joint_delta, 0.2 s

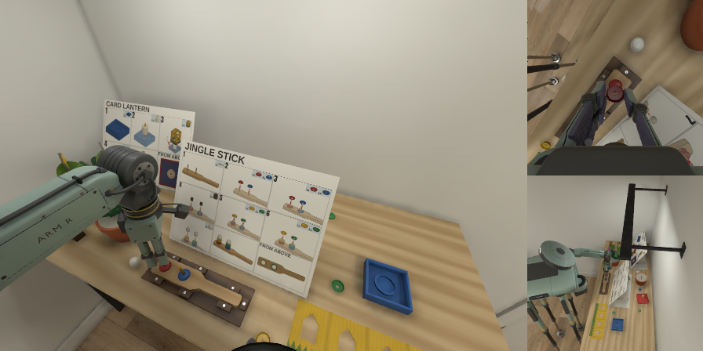R joints -102 106 81 124 -105 -94 -129, 520 257 83, -5 8 -99, 96 28 -3, 30. Torso joints 602. Base. Camera 242 0 544, 78 0 -62, 0 -100 0

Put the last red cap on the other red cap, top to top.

R500496506504507504498490 B500500500
